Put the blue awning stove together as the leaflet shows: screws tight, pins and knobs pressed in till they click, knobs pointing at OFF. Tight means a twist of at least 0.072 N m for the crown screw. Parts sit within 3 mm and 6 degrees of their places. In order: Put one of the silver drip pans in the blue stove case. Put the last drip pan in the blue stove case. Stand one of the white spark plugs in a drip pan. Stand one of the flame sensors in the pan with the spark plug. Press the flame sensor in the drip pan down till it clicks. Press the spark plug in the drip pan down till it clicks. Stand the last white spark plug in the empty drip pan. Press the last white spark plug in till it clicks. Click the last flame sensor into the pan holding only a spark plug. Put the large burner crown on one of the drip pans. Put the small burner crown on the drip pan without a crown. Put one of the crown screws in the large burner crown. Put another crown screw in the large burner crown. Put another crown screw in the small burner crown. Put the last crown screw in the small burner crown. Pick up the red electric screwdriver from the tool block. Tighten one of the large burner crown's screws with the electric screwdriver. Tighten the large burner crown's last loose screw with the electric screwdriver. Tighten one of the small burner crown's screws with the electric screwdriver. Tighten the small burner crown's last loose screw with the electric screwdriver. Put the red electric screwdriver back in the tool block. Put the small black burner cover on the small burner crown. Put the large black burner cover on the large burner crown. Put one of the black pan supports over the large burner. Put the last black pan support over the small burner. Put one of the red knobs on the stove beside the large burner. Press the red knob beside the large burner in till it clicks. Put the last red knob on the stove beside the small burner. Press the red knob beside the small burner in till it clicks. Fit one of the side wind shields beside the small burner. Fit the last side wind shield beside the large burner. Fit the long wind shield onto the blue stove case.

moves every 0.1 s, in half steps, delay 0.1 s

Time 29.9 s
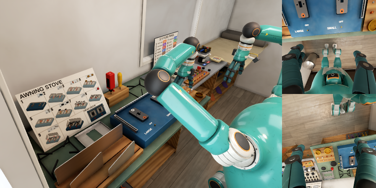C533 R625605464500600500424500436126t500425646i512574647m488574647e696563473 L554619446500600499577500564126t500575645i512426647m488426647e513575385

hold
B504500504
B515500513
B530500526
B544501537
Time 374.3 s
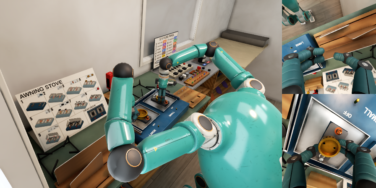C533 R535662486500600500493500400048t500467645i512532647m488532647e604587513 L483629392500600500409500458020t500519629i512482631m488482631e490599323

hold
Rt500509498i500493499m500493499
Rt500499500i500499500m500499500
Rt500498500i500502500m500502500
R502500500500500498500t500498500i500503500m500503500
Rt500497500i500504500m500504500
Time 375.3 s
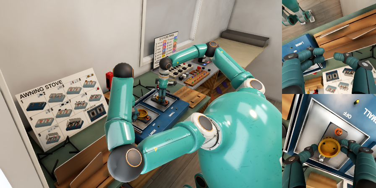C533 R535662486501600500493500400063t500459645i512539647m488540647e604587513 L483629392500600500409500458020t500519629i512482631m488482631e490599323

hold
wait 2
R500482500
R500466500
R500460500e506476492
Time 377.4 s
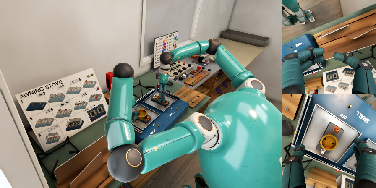C533 R535653486501600500493500400126t500425646i512573647m488574647e605583511 L483629392500600500409500458020t500519629i512482631m488482631e490599323

R500442500t500513500i500489500m500488500
R500416498498502502500i500489500
R500402498t500510499i500490499m500490499
R500394500t500507499i500490499m500490499
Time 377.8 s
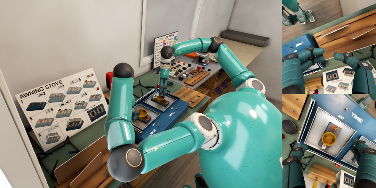C533 R535642486500600499493499400111t500436646i512564647m488564647e607579510 L483629392500600500409500458020t500519629i512482631m488482631e490599323

R500392500500502500500t500506500i500489500m500489500
R500392498t500505500i500488500m500488500
R500394498t500506500i500488498m500488498
R502394500t500507500i500488494m500488494e492460462
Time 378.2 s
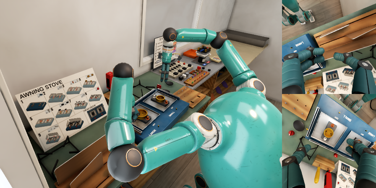C533 R535619486500600499492499400091t500443645i512552647m488552647e608570505 L483629392500600500409500458020t500519629i512482631m488482631e490599323

R504392500500502500500t500508500i500487489m500487489e492460458
R510394504t500509499i500487486m500487486e494464462
R524404514500502500500t500509496i500489490m500489490
R548428532t500509492i500490494m500490494
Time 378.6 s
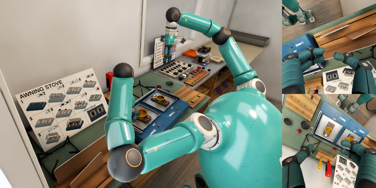C533 R536595486500600499491499400065t500452645i512534636m488534636e606562497 L483629392500600500409500458020t500519629i512482631m488482631e490599323

R570454548500502500500t500510489i500491498m500491498
R584478556t500512488i500487499m500488499
R590494560500502498500t500510492i500495500m500495500
R592502560500502498500t500508495i500495500m500495500
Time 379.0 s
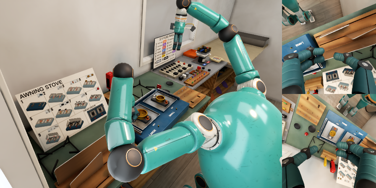C533 R549583495500600499490499401040t500466634i512523631m488523631e617559500 L483629392500600500409500458020t500519629i512482631m488482631e490599323

R586502560500502500500t500506498i500497500m500496500e582504524
R562500566t500505500e560498508
R536502570t500508500e528498502
R504508566502502498500t500506500
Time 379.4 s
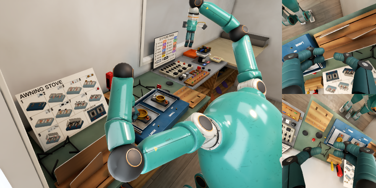C533 R567583510500600500488500401026t500474629i512517631m488517631e634561506 L483629392500600500409500458020t500519629i512482631m488482631e490599323

R486518558t500505500i500499500
R492550550t500499500
R508580544500502500500t500502499i500497499m500497499
R522594538t500503500i500499500m500500501
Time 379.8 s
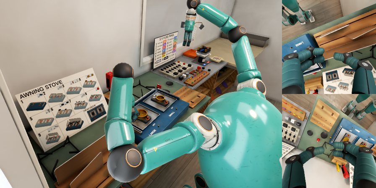C533 R566589522501600500487500401019t500480630i512516631m488516631e633563508 L483629392500600500409500458020t500519629i512482631m488482631e490599323

R526598532500502500500t500504499i500498499m500498499
R524600530502502500500t500502500i500501500m500501500
R524600530502502500500m500501500e542534520
R526602530500502500500e540534518
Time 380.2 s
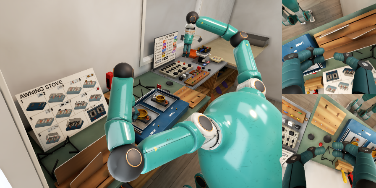C533 R571610530500600500486500401014t500483629i512515630m488515630e642573515 L483629392500600500409500458020t500519629i512482631m488482631e490599323

R528600530e536536518
R528600532500502500500
R526598532
R526600532500502500500
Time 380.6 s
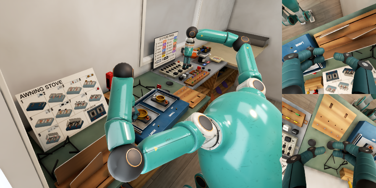C533 R577632537500600500485500401016t500483629i512516630m488516630e650580519 L483629392500600500409500458020t500519629i512482631m488482631e490599323

R526598530
R528598530502502500500
R528600532e512528508
R526596532
